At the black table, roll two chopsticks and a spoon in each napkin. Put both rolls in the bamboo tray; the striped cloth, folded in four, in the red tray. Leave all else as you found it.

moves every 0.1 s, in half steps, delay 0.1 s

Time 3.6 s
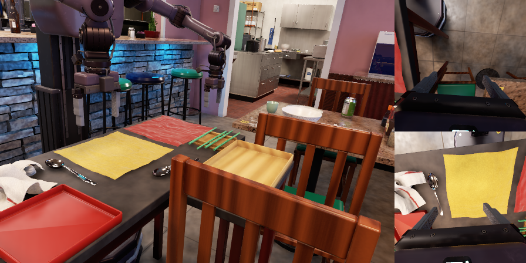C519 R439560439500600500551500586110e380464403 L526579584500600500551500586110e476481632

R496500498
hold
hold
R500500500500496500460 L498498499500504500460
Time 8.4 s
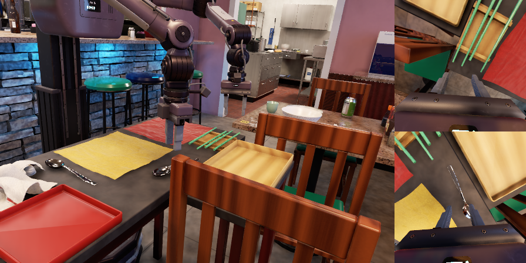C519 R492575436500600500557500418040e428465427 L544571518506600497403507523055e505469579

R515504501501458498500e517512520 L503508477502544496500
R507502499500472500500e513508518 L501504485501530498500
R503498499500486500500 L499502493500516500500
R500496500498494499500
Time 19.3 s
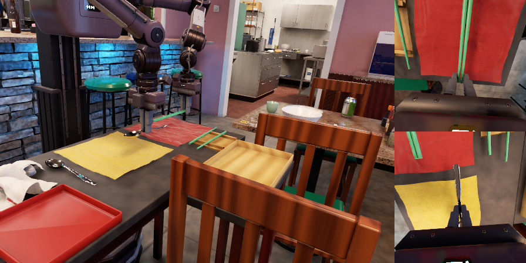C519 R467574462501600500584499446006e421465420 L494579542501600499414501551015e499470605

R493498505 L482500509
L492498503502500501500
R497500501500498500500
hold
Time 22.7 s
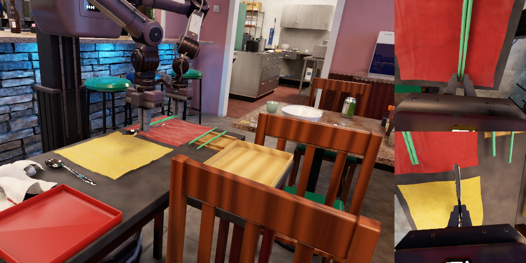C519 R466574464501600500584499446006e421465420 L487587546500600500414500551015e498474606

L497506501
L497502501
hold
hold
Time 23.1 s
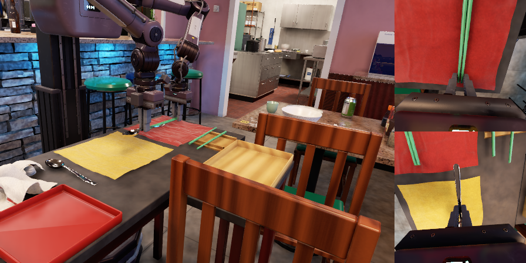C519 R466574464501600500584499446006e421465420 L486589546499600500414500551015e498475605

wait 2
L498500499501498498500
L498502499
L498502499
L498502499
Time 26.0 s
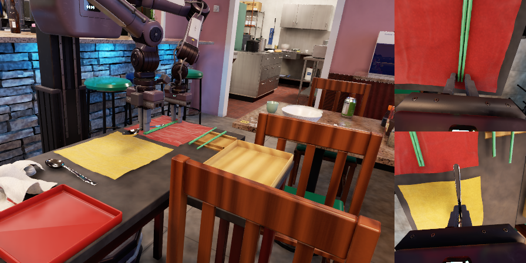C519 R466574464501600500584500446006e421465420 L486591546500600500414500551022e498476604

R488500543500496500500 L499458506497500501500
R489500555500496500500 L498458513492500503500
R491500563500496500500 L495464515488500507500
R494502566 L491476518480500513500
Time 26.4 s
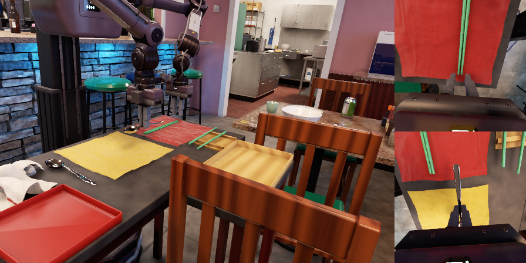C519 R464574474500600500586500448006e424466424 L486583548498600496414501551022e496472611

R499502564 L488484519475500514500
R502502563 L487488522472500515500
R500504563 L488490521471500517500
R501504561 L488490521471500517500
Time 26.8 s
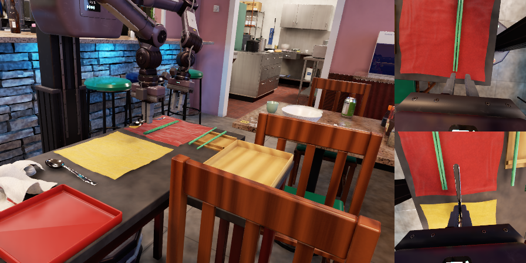C519 R465575489500600500586500449006e432469432 L484579552487596477414500550022e484470627

R503504562 L488488521470500516500
R503504562 L486486520470500516500
R503504562 L485486522471500517500
R508504560 L487488522471500517500
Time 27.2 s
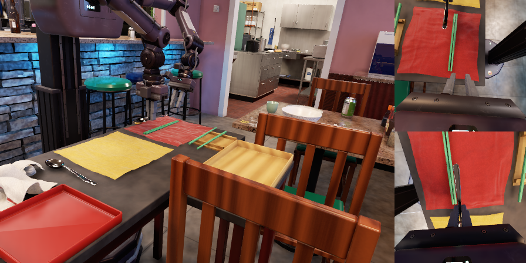C519 R466576503500600500586500449006e438473442 L482577557475586456414500550022e472468637

R513508560 L489488522471500517500
R518510558 L488486521471500517500
R521510557 L489484522472500515500
R521508553 L489484522475500514500
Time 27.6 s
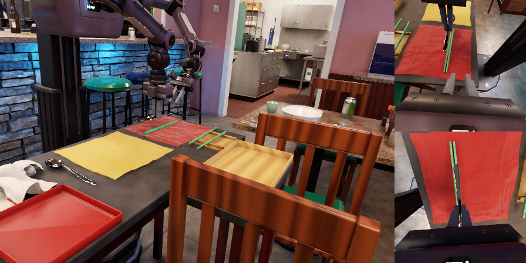C519 R470579516500600500586500449006e443476454 L480574562465571439414500550022e467467640

R516508544 L489486517478500514500
R509506527 L492492512484500510500
R505502513 L496496504491500505500
hold
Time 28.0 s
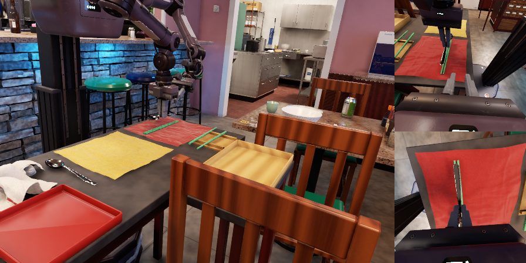C519 R473580524500600500586500449006e445478464 L479572566459558429414500550022e467467641

L496498498
hold
hold
hold
R497502501
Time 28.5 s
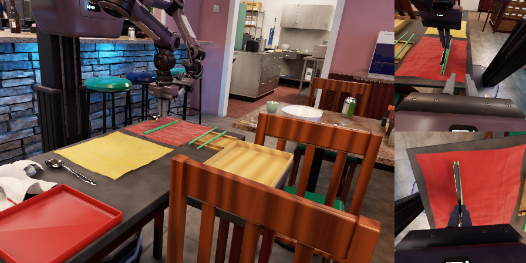C519 R473581525500600500586500449006e445479465 L479572566459557429414500550022e467467640

R498510499
R496516498
R498520499
R498522499500498500500
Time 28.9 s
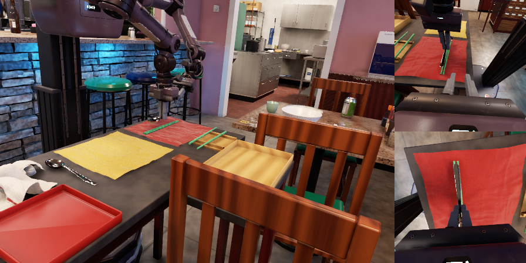C519 R473583525500600500586500449006e445480465 L479572566459557429414500550022e467467640

R496520498e496522507
R498516499e494528504
R496510498
R496504498
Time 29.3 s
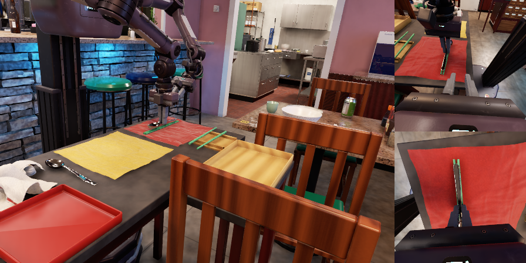C519 R474587525500600500587500450006e444484466 L479572566459557429414500550022e467467640

R498500499500500500500
hold
hold
R496500498500500500516
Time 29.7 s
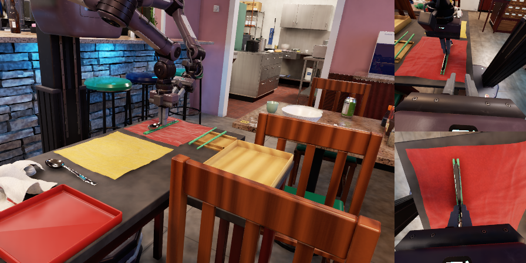C519 R474588525500600500586500450006e444485466 L479572566459557429414500550022e467467640

hold
hold
hold
R497498501
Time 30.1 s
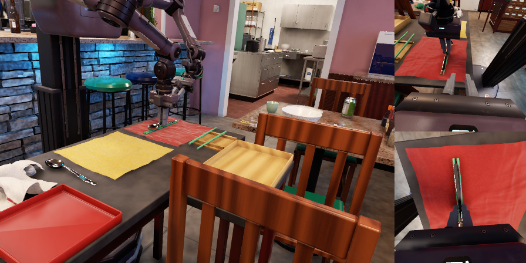C519 R474588525500600500586500450016e444485466 L479572566459557429414500550022e467467640

hold
hold
hold
R496494498500500500526 L496498498500500500526
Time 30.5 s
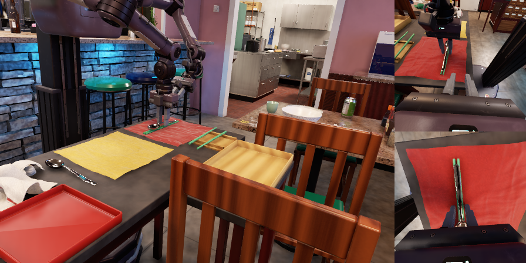C519 R474588525500600500586500450022e444485466 L479572566459557429414500550022e467467640

R496488498
R496472498 L495500497
R492460498 L496502496
R487456496504500497500 L494504495
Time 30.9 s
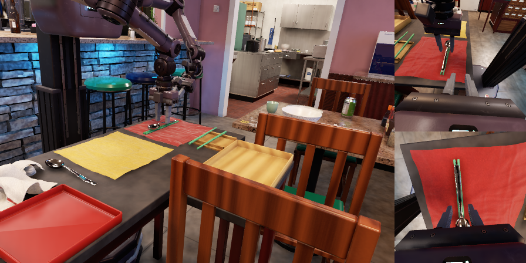C519 R473584525500600500586500450045e444483465 L478572565459557429414500550022e467467640

R482462491509500495500 L492506494
R476476490516500490500 L490508488
R470492488522500486500 L489510486
R469500487527500486500 L487512485
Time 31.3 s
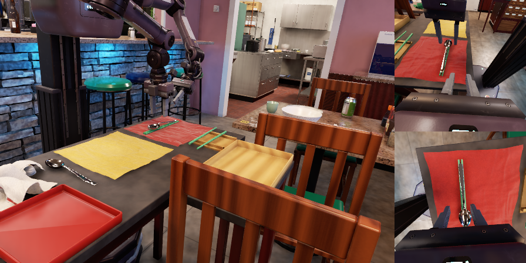C519 R469578523505599509587500450048e442480455 L477574563459557429414500550033e469468639

R467502486528500485500 L488514483
R467502486529500483500 L488516483
R467502486529500483500 L487516485
R467500486529500486500 L488516488
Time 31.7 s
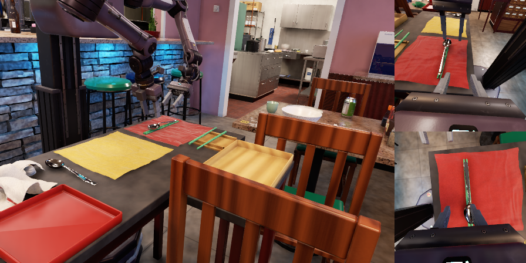C519 R462578520517594529586500450048e432483436 L475578560459557429414500550048e472469637

R465500485529500486500 L488518488
R465500485529500483500 L490520488
R468500484529500483500 L492520489
R468500484529500483500 L493518492
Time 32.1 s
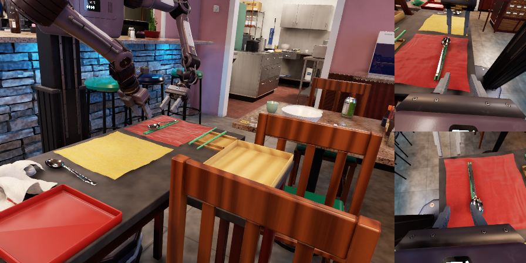C519 R455578517528583549586500450048e415487420 L473582557459557429414500550048e475471635

R469502487529500483500 L494518495
R474512489528500485500 L493514496
R478522491525500486500 L495512497
R483532494520500487500 L499508497
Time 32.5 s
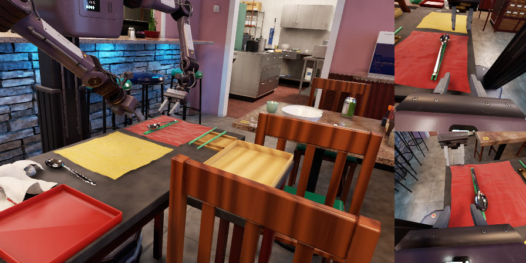C519 R449580514537567564586501450048e397491413 L472586556459557429414500550048e478473632

R488536496516500490500 L498504499
R492526498510500494500 L498502499
R496514500
R497504501503500499500
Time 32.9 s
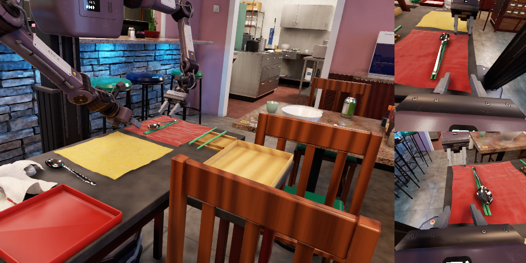C519 R447587513541558570586500450048e392497413 L472587556459557429414500550048e479474631

R498500499
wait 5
R498500499 L498498499
hold
hold
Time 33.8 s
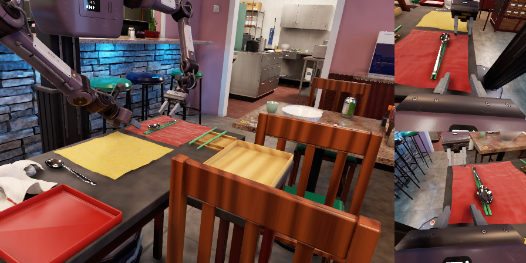C519 R447587513541557571586500450048e392498414 L472587556459557429414500550048e479474631

hold
R501502498 L504504497502502501500
R504506496500502500500 L506508496
R504508497 L504508496
R500506500 L500506500
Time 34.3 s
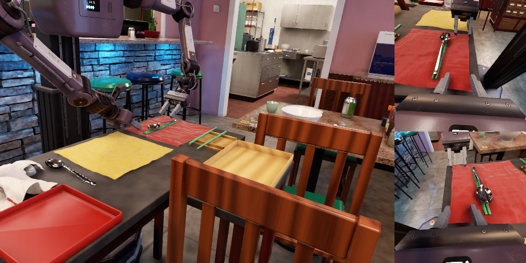C519 R448588513541557571586500449048e392498414 L473588555458557430414499551048e480475630

R498504499 L497502501
hold
hold
hold
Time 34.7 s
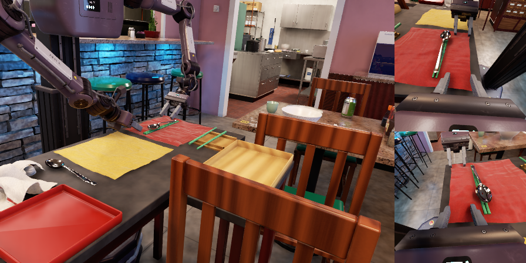C519 R448589513542557571586500449048e392499414 L473589555458557430414499551048e481476629

L498500499
R497500501 L498502499
R497502501 L498502499
R498504499 L497504501501500498500
R496506498
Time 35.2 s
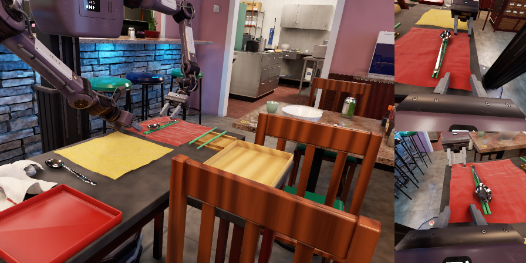C519 R448589513542557571586500449048e392499414 L473589555458557430414499551048e481476629

hold
L498506499
hold
L497504501
hold
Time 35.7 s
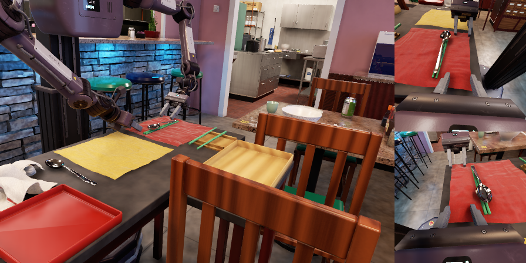C519 R448589513542557571586500449048e392499415 L473589555458557429414500551048e481476629

hold
R498506499497500501493 L497504501502500501493
R498504499
hold
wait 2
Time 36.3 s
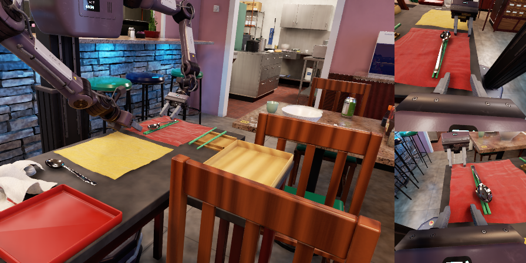C519 R448589513542557571586500449046e392499414 L473589555458557429414500551048e481476629

R496506498500500500493 L497504501503500499493
hold
R496504498497500501493 L496504503503500499493
hold
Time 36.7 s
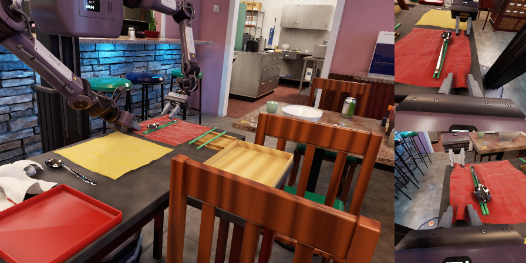C519 R449589513542556571586500449034e392499415 L473589555458557430414500551035e481476629

R496506498499500502493 L497504501502500501493
hold
R496506498498500499493 L497506501501500498493
hold
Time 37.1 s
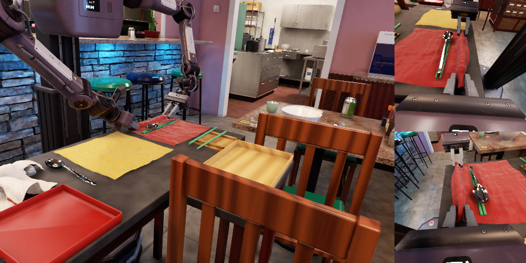C519 R449589513542557571586500449021e392499415 L473589555458557430414500551021e481476629

R496506498497500501494 L496504503503500499494
hold
R496506498499500502497 L496506503503498499497
hold
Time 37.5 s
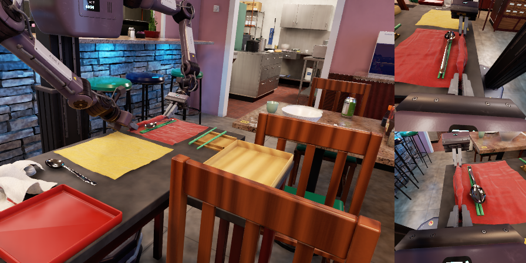C519 R448589513542557571586499449007e392499415 L473589555458557429414500551008e481476629

hold
R496504498497500501497 L496504503
R496506498 L496504503502500501497
hold
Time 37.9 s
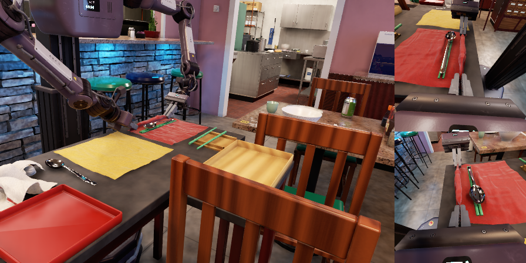C519 R449589513542557571586500449002e392499415 L473589555459557429414500551006e481476629

L499506502
hold
L499506502503500499497
hold
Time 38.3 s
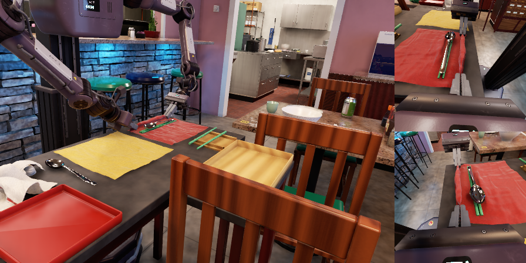C519 R449589513542557571586499449002e392499415 L473589555458557429414500551002e481476629

L499504502
hold
hold
L499506502
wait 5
R496504498499500502500 L499502502
R496502498500500504500 L499500502504500500500
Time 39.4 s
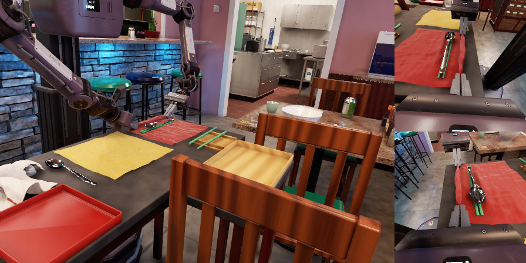C519 R449589513542557571586500449002e392499415 L473589555458557429414500551002e481476629

R497496496500500509500 L500494500508500502500
R500488496500500513500 L501486498511500505500
R502484496501500516500 L504482497513500511500
R503484495504500520500 L504482497513500513500
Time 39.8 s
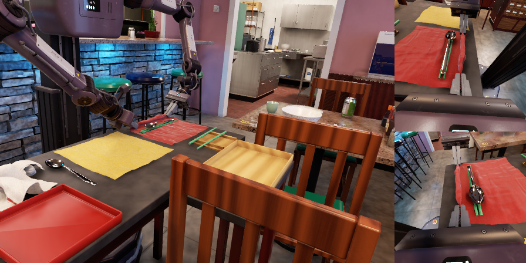C519 R449588513538559571586507449002e393497414 L474588555456560433414494551002e481475629

R504484496507500521500 L506484496515502514500
R507486495508498524500 L506488496518502518500
R507490495508498524500 L507490495517502520500e516508481
R505492494506498523500 L508490493516502517500
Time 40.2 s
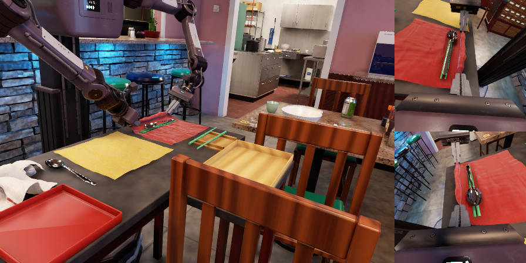C519 R451585512527561575584524451002e396494413 L476585554448561441416477550002e483474628

R505492494506498523500 L505492494518502518500
R508494493508498524500 L507494495517502520500
R510494494509498522500 L508494493515502519500
R510496494509498522500 L509496491515502519500
